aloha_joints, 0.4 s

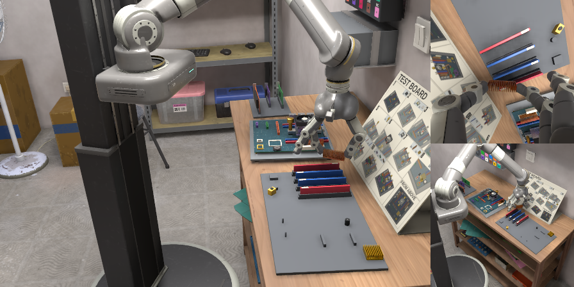R joints -45 63 -57 103 48 64 129, 606 38 111, 1 0 -100, -99 12 -1, 53, tips 0 -40 175, 30 97 176, 0 37 177, -30 94 176. Torso joints 878. Base. Camera 713 -1104 717, -33 83 -46, 94 34 -7
[-0.791, 1.093, -0.988, 1.796, 0.846, 1.110, 2.243, 0.35, 0.000, -0.040, 0.175, 0.030, 0.097, 0.176, 0.000, 0.037, 0.177, -0.030, 0.094, 0.176, 0.878, 0.000, 0.000, 0.000]

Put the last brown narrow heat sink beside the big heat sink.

[-0.992, 1.041, -0.984, 1.872, 0.844, 1.074, 2.301, 0.25, 0.000, -0.014, 0.169, 0.030, 0.096, 0.176, 0.000, 0.001, 0.165, -0.030, 0.094, 0.176, 0.878, 0.000, 0.000, 0.001]
